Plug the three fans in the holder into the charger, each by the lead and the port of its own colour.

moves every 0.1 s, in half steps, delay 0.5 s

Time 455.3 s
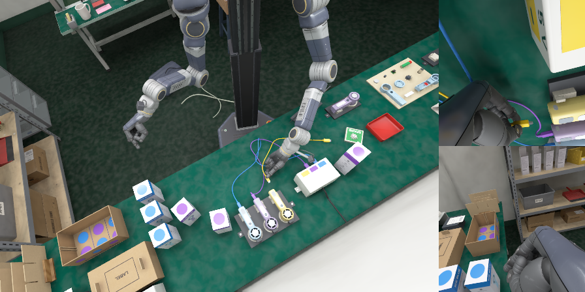C564 R394700350505571430400501494000t521544580i517546624m507544574r490540566l478539560e449709446 L526764332432520429501404472000t515465624i519448626m505458611r490459557l478459551e589702428

hold
hold
hold
hold
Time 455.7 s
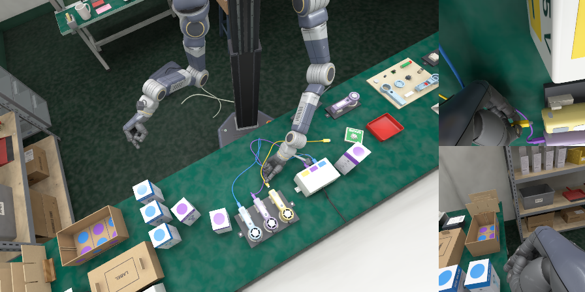C564 R394700350505571430400501494000t521544580i517546624m507544574r490540566l478539560e449709446 L525767329437518425505404472000t515465624i519448626m505458611r490459557l478459551e586701426

L504500498500502504500
L505502493498504508500
L508502489498504508500
L508500489499502507500
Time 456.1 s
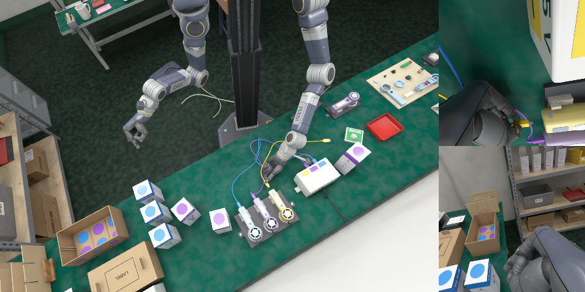C564 R394700350505571430400501494000t521544580i517546624m507544574r490540566l478539560e449709446 L525767329437518425505404472000t515465624i519448626m505458611r490459557l478459551e586701425

L506498490
hold
L502498499
hold
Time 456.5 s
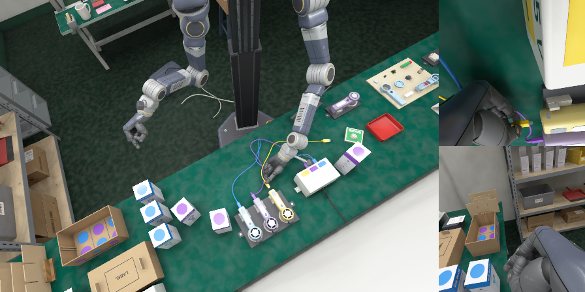C564 R394700350505571430400501494000t521544580i517546624m507544574r490540566l478539560e449709446 L526767328435516426507404473000t515465624i519448626m505458611r490459557l478459551e586701425

hold
hold
hold
hold
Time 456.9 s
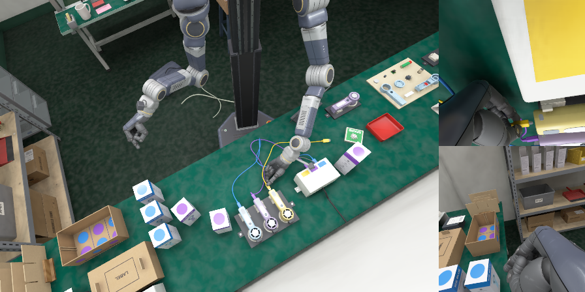C564 R394700350505571430400501494000t521544580i517546624m507544574r490540566l478539560e449709446 L527767325434514426510404473000t515465624i519448626m505458611r490459557l478459551e585700423

L502498504
hold
hold
hold
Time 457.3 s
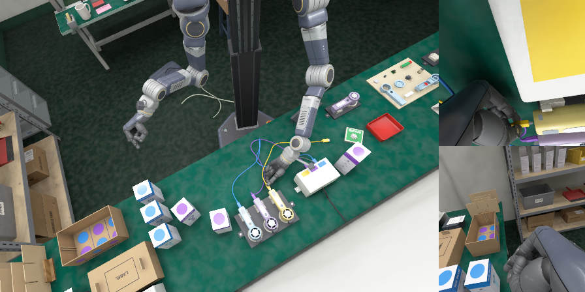C564 R394700350505571430400501494000t521544580i517546624m507544574r490540566l478539560e449709446 L527767325434514426510404473000t515465624i519448626m505458611r490459557l478459551e585700422

Lm500499503
hold
hold
hold
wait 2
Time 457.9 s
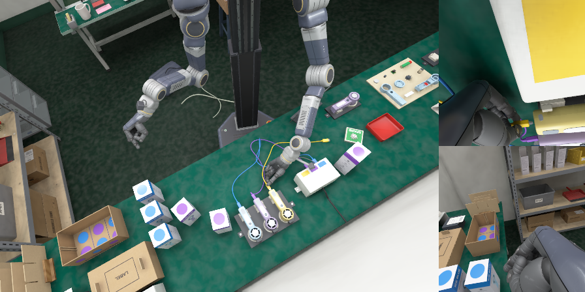C564 R394700350505571430400501494000t521544580i517546624m507544574r490540566l478539560e449709446 L527767325434514426510404473000t515465624i519448626m505458611r490459557l478459551e585700423

hold
hold
hold
L504498498499500503500
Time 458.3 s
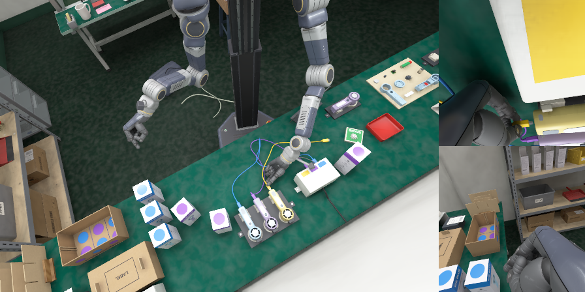C564 R394700350505571430400501494000t521544580i517546624m507544574r490540566l478539560e449709446 L527767325434514426510404473000t515465624i519448626m505457614r490459557l478459551e585700423

L504498495498502505500
L504498495
hold
L505496497
L504496495
L506498494
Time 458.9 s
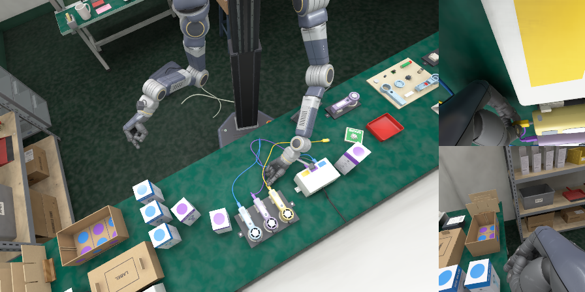C564 R394700350505571430400501494000t521544580i517546624m507544574r490540566l478539560e449709446 L527767325434513426511404473000t515465624i519448626m505457614r490459557l478459551e584700422

hold
L506496494
hold
hold
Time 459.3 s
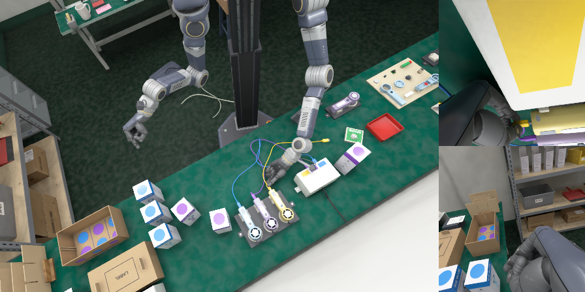C564 R394700350505571429400501494000t521544580i517546624m507544574r490540566l478539560e449709446 L527767324433512427512404473000t515465624i519448626m505457614r490459557l478459551e584700421

hold
L507496492
L508494489
L508492486
L510492485
L511494483
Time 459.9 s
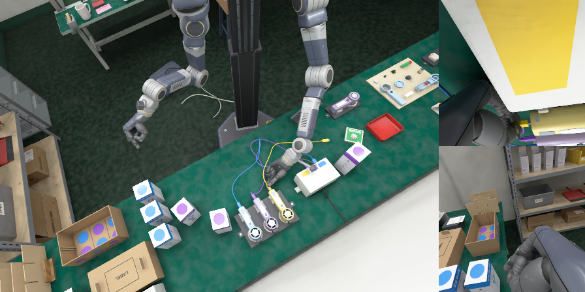C564 R394700350505571429400501494000t521544580i517546624m507544574r490540566l478539560e449709446 L528767324433512427512405473000t514465624i519448626m505457614r490459557l478459551e584700421

L510494485
L510492485
hold
hold
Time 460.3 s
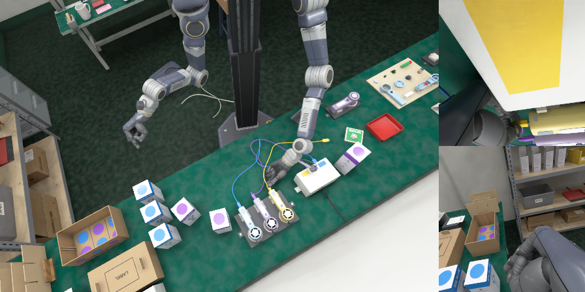C564 R394700350505571429400501494000t521544580i517546624m507544574r490540566l478539560e448709446 L528767323432512427512405473000t514465624i519448626m505457614r490459557l478459551e583699420

Lm500501501
hold
L513494486498496501500
hold
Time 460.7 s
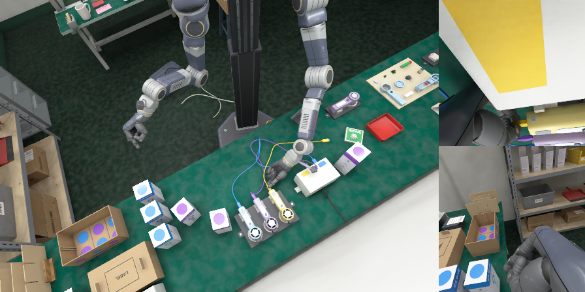C564 R393700350505571429400501494000t521544580i517546624m507544574r490540566l478539560e448709446 L528767322432513428512405472000t514464624i519448626m505457614r490459557l478459551e583699419

L509494488
L507494492
L504496495
L504496500
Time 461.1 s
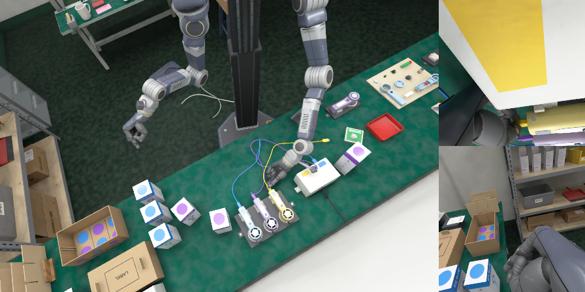C564 R394700350505571429400501494000t521544580i517546624m507544574r490540566l478539560e448709446 L528767322432513428512405472000t514464624i519448626m505457614r490459557l478459551e583699419

L502496504
L499498507
L498498508
hold
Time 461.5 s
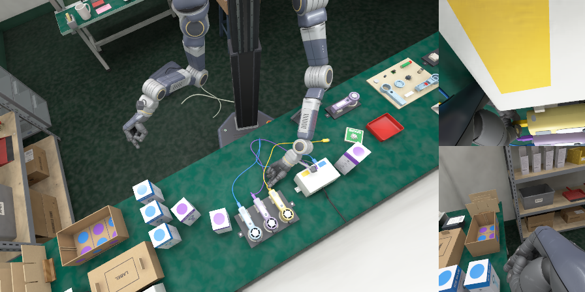C564 R394700350505571429400501494000t521544580i517546624m507544574r490540566l478539560e448709446 L528767323432512427512405473000t515465624i519448626m505457614r490459557l478459551e583699419

hold
L502498504t502485495i500516493
L503498501t501493498i500507497
L503496501t500501500i501500500
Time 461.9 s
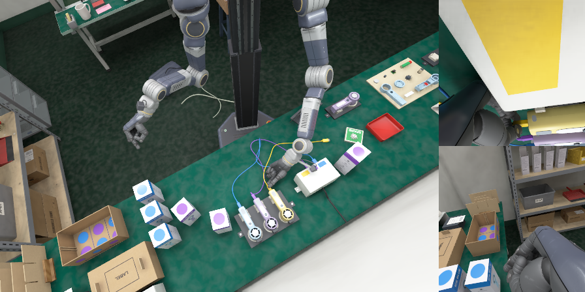C564 R394700350505571430400501494000t521544580i517546624m507544574r490540566l478539560e449709445 L528767323433512426513404473000t515465624i519448626m505458615r490459557l478459551e583700421

L502494504t501501500i503498500m499499500
Lt501502500i502497500
Lt500503500i500496500
L511496508t500508500i499488500m499503492r500501502l500501502
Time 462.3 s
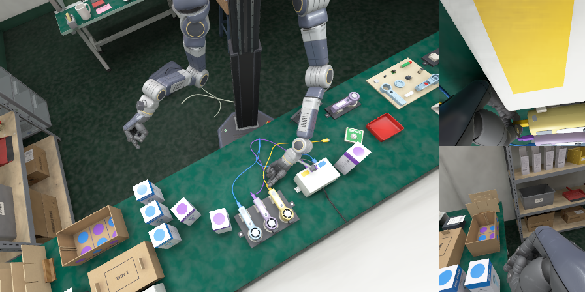C564 R394700350505571430400501494000t521544580i517546624m507544574r490540566l478539560e449709446 L528767323433512426513404473000t515465624i519448626m505458615r490459557l478459551e584700421

L520494516t500505500i496487499m500505475r500501504l500501505e519504519
L525492530i496492499m501503471e524508532
L524486535m500498474r500500506
L514472531t500499500i499501500l500500502
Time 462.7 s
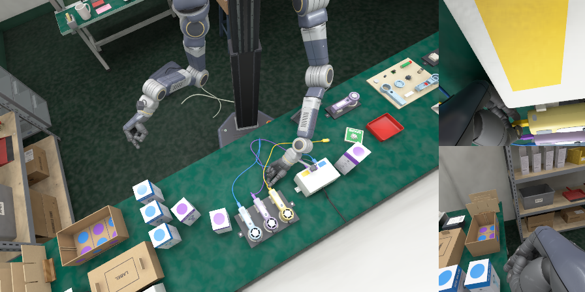C564 R394700350505571429400501494000t521544580i517546624m507544574r490540566l478539560e449709446 L528766323433512427513404473000t515467624i520446626m505458614r490459557l478459551e584700421

L504462520i499501500m501496492r500500504
L500462513m501498496l500500502
L499466510m501499499
L498480505m500499499
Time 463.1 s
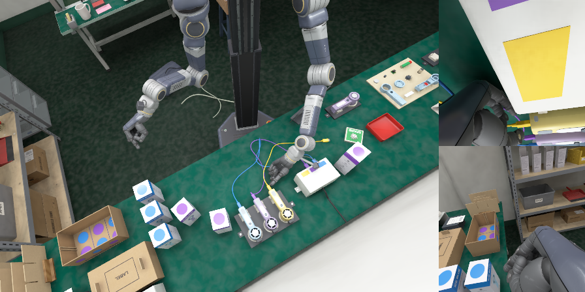C564 R394700350505571430400501494000t521544580i517546624m507544574r490540566l478539560e449709446 L532766326433512426513405473010t515473624i517433625m505462592r490460560l478460555e587701426

Ll501500501
hold
Lm500499499
hold
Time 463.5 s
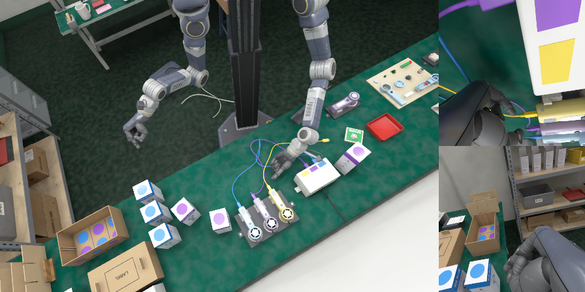C564 R394700350505571429400501494000t521544580i517546624m507544574r490540566l478539560e449709446 L533759331433512426513404473011t515472624i516434625m506458576r491460565l478460558e590703433

L502498504
L504498503 B500499500
L505498504 B501498500
L506498503 B501497500
L506500506 B501496500
L507500505 B502495501
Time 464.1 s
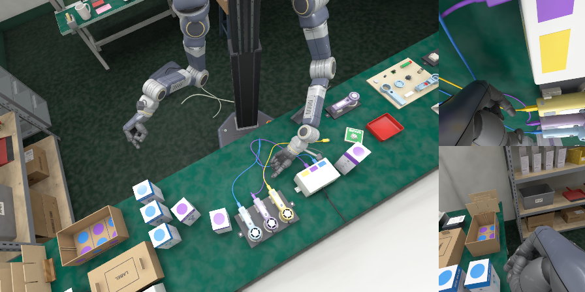C564 R394700350505571430400501494000t521544580i517546624m507544574r490540566l478539560e449709446 L533756332433512427513404473012t515472624i516434625m506456575r491460565l479460559e591703434

L508498507 B502494501
L511498508 B502494500
L512498509 B502493500
L515498510 B503493501
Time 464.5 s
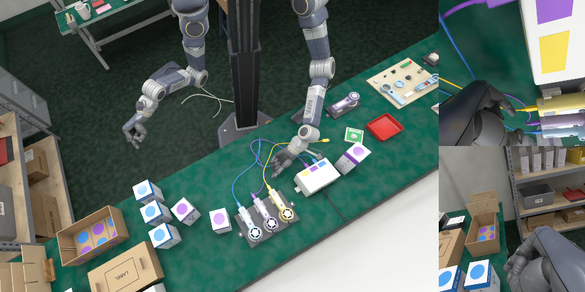C564 R393700349505571430400501494000t521544580i517546624m507544574r490540566l478539560e448709445 L533756332433512427513404473012t515472624i516434625m506456574r491460565l479460559e590703434

L516500509 B503492501
L515500510 B503491501
L516498509e507500510 B503490501
L517498511e507500510 B504490501
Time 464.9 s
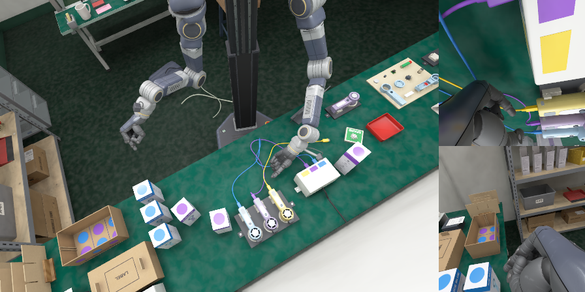C564 R391700348505571430400501493000t521544580i517546624m507544574r490540566l478539560e446709444 L533756332433512426513404473012t515472624i516434625m506456574r491460565l479460559e588704435

L520498512 B504489501
L521498514500502500500 B504488501
L521498514 B504488501
L521498514 B505487501
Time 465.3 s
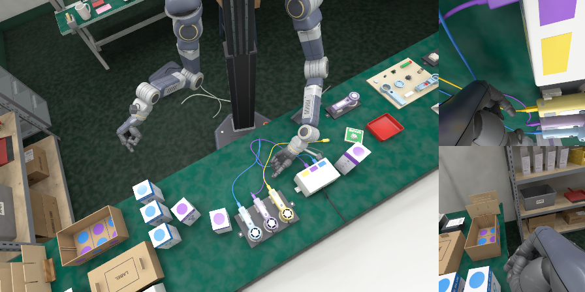C564 R388700346505571430400501493000t521544580i517546624m507544574r490540566l478539560e442709442 L533756332434512426513405473012t515472624i516434625m506456574r491460565l479460559e585704437

L522500515 B505487501
L522500515 B505486501
L524500514 B505486501
L526498515 B505485501
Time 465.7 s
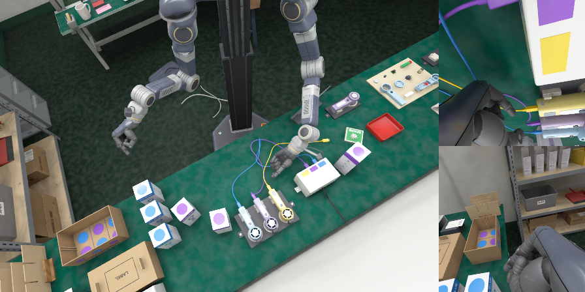C564 R383700343506571430400501493000t521544580i517546624m507544574r490540566l478539560e438709440 L534756332433512427513404473012t515472624i516434625m506456574r491460565l479460559e581705437

L525498516 B505485501
L525498516 B505485501
L526498515e506498511 B506485501
L527500517500502500500 B506485501
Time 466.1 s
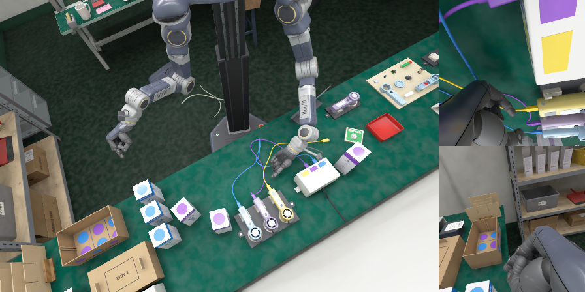C564 R378700340506571430400501493000t521544580i517546624m507544574r490540566l478539560e432709437 L533756332433512426513404473012t515472624i516434625m506456574r491460565l479460559e575706438

L527500517 B506484502
L527500517 B505484502
L527498517 B505484501
L527498517 B506484501
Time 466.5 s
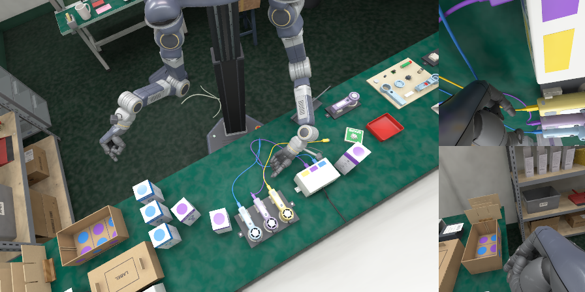C564 R372700337506571430400501492000t521544580i517546624m507544574r490540566l478539560e426709433 L533756332434512426513404473012t515472624i516434625m506456574r491460565l479460559e568706439

L527498517 B506484501
L527500517 B506484501
L527500517498502501500 B505484501
L527498517 B505484502
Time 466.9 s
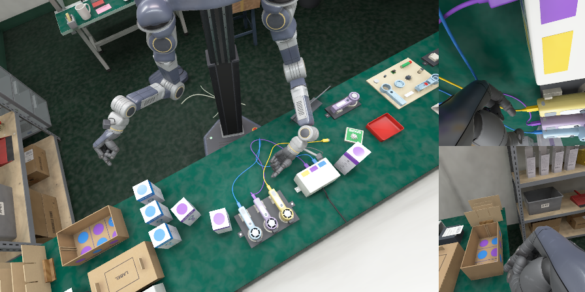C564 R366700332506571430400501492000t521544580i517546624m507544574r490540566l478539560e420709430 L533756332433512426513404473012t515472624i516434625m506456574r491460565l479460559e562706439

L526498515 B506484502
L526498515 B506485501
L525500516e511496508 B505485501
L526500515e511496508 B505485501
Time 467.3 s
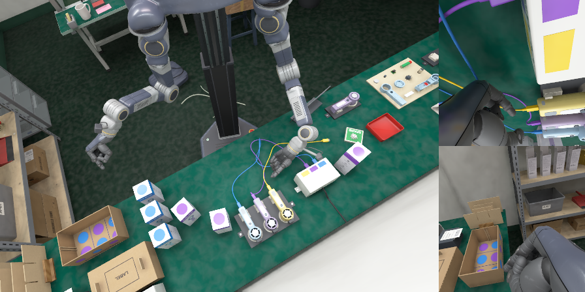C564 R360700329507571430400501491000t521544580i517546624m507544574r490540566l478539560e413709426 L533756332433512426513404473012t515472624i516434625m506456574r491460565l479460559e555707438

L526498518 B505485501
L525498516 B505486501
L524500514 B505486501
L523500513500502500500 B505487501
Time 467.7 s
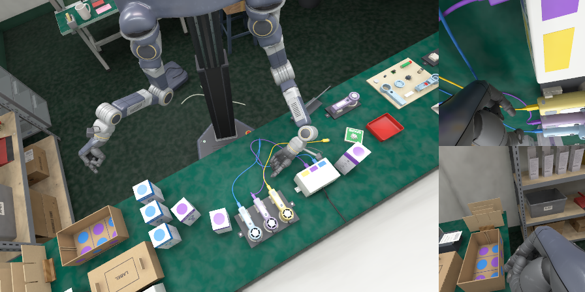C564 R353700325507571430400501491000t521544580i517546624m507544574r490540566l478539560e407709422 L533756332433511426513404474012t515472624i516434625m506456574r491460565l479460559e548706436

L521498514 B505487501
L521498514 B504488501
L521500514 B504488501
L518500513 B504489501
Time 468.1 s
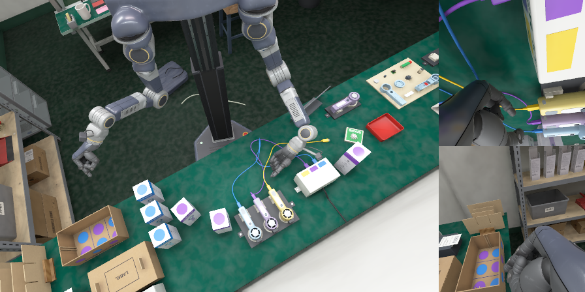C564 R348700321507571430400501491000t521544580i517546624m507544574r490540566l478539560e400709419 L533756332434511426513404474012t515472624i516434625m506456574r491460565l479460559e543706435

L517498511 B504489501
L517498511 B503490501
L517500511 B503491501
L515500510 B503492501
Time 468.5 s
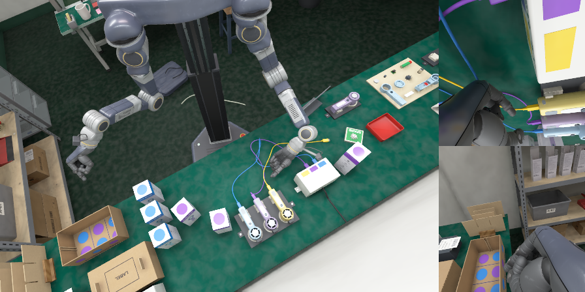C564 R343700318507571430400501490000t521544580i517546624m507544574r490540566l478539560e395709416 L533756332433511426513404474012t515472624i516434625m506456574r491460565l479460559e539706433

L512498509 B503492500
L511498508 B503493500
L511500508 B502494501
L508500507 B502495501
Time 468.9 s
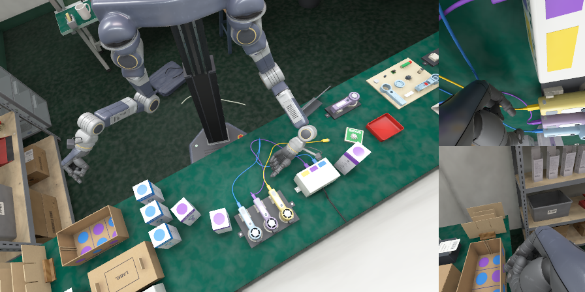C564 R339700315508571430401501490000t521544580i517546624m507544574r490540566l478539560e391709413 L532756332433511426513404474012t515472624i516434625m506456574r491460565l479460559e536705432

L508498507 B502495500
L507498505 B501496500
L505500504 B501497500
L503498505500502500500 B501498500
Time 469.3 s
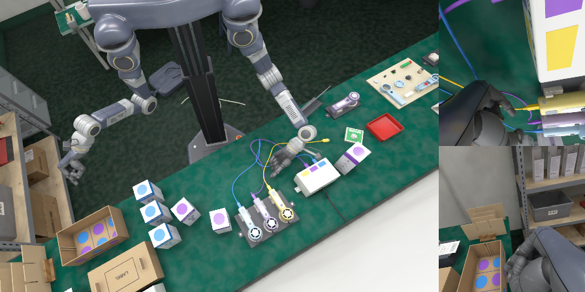C564 R336700313508571430401501490000t521544580i517546624m507544574r490540566l478539560e388709411 L532756332433511426513404474012t515472624i516434625m506456574r491460565l479460559e533705430

L504498503
hold
L501500502
hold
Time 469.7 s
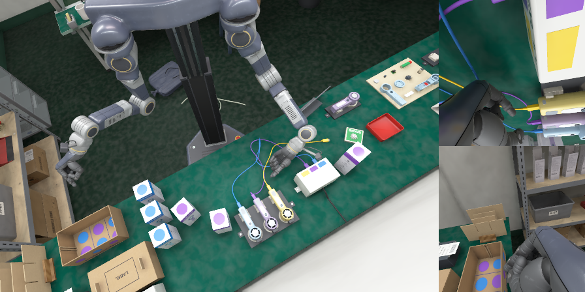C564 R335700312508571430401501490000t521544580i517546624m507544574r490540566l478539560e386709410 L532756332434511426513404474012t515472624i516434625m506456574r491460565l479460559e532705429

hold
hold
Lt500501500i499499500
Lt500508502i499490502
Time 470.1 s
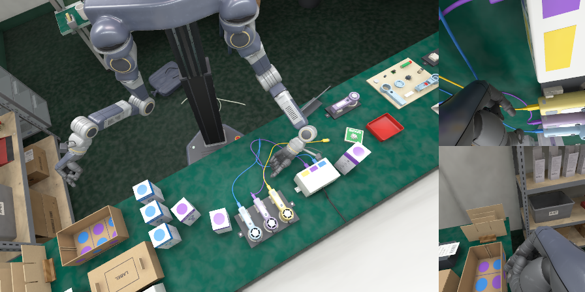C564 R334700312508571430401501490000t521544580i517546624m507544574r490540566l478539560e385709410 L532756332433511427513404474012t515472624i516434625m506456574r491460565l479460559e532704429

Lt500522502i499476502
Lt500533500i500466499
Lt500532497i501471497
hold
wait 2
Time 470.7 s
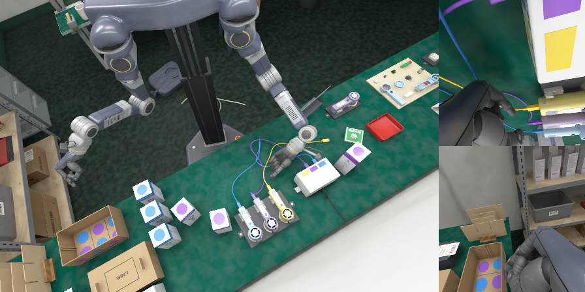C564 R334700312508571430401501490000t521544580i517546624m507544574r490540566l478539560e385709410 L532756332433511427513404474015t515474625i515432626m506456575r491460565l479460559e532704429

hold
L502498508505498493500t500493501i499507501
L505498513509496484500t500489501i499512501
L509498516512494475500t500486501i500512501
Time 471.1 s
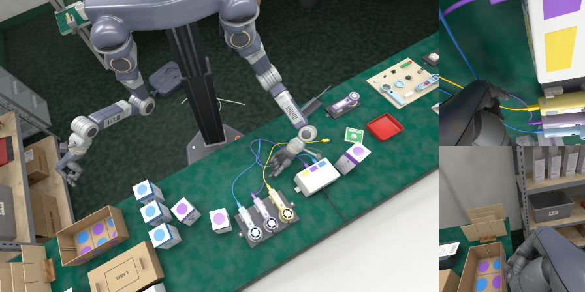C564 R334700312508571430401501490000t521544580i517546624m507544574r490540566l478539560e385709410 L532756332433511427513404474068t515509624i515396624m506456575r491460565l479460559e532704429

L510498518515494469500t500489497i500506499
L511496519516494466500t500489491i500507491
L512496518516494466500t501487483i500509486
L513496516513494466500i501511483e485504510
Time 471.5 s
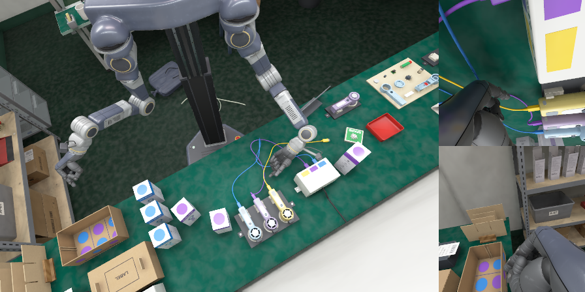C564 R334700312508571430401501490000t521544580i517546624m507544574r490540566l478539560e385709410 L533756333434514427511405472068t515510624i515398625m506456575r491460565l479460559e531705430

L512496514513496466500t501489490i502509489
L513496516513496466500t501489496i502510495
L513496516513496466500t500497500i500500499
L515496515512494464500t500493498i501508497m500500498r500500499l500500499
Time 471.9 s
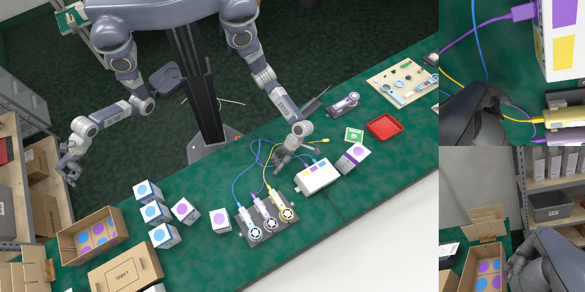C564 R334700312508571430401501490000t521544580i517546624m507544574r490540566l478539560e385709410 L535757336442535426492408462045t515494622i515412625m506456575r491460565l479460559e526706433

L515496515512494464500t500500499i500504500m500500499r500500501l500500501e489502501
L515494515513494466500t500499499
L520494516512494464500t500499500m500500501
L520494516512492464500t500495499i501506498m500500499r500500499l500500499
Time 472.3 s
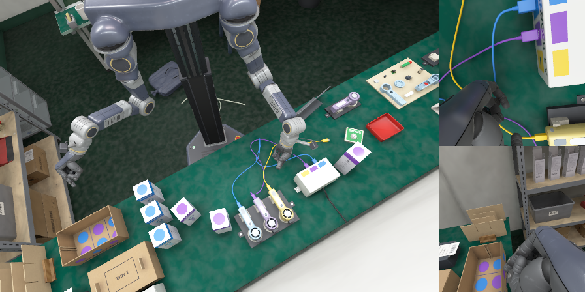C564 R334700312508571430401501490000t521544580i517546624m507544574r490540566l478539560e385709410 L539757339457556429470417453024t517480607i517425608m506456575r491460565l479460559e522707435

L518492517513490466500t500499501i500501500m500500501r499500500l500501500
L519492519513490466500i500499500
L523494522514488467500e506498494
L530494525513486470500e506500490
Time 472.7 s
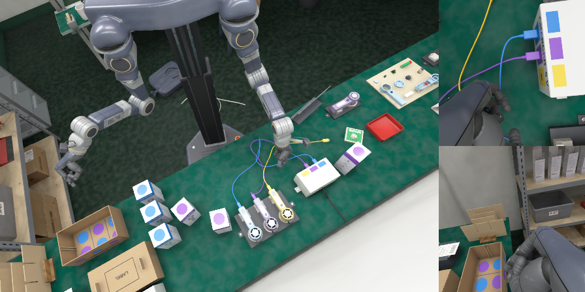C564 R334700312508571430401501490000t521544580i517546624m507544574r490540566l478539560e385709410 L543756343478572434452433444018t517476606i517431607m506456573r491460566l479461559e519708436

L533492527514482472500e501502486
L537492530516478475500
L541492534518474479500
L550494537519472485500
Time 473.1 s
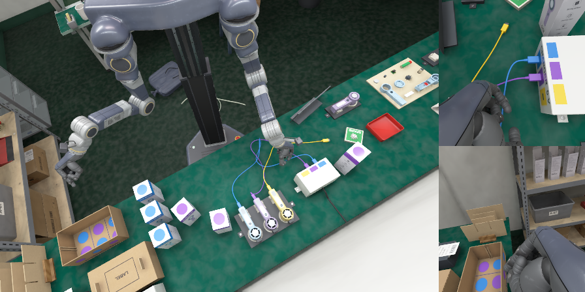C564 R334700312508571430401501490000t521544580i517546624m507544574r490540566l478539560e385709410 L549755346503580440440454435015t517474606i517433607m506456574r490460566l479461560e518708435

L557496537519468492500e531494469
L560498540516466500500e530492468
L563502541515466506500e529490470
L569506542512466509500
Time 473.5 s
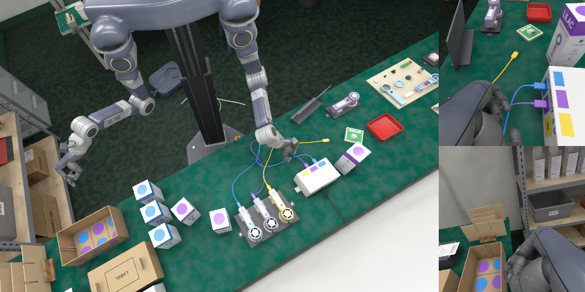C564 R334700312508571430401501490000t521544580i517546624m507544574r490540566l478539560e385709410 L557754352528583452442475423016t517475607i517431608m506456574r490460566l478461560e519708432

L570512544510466510500
L571520548508466511500
L571528550507466512500
L559534545506472511500
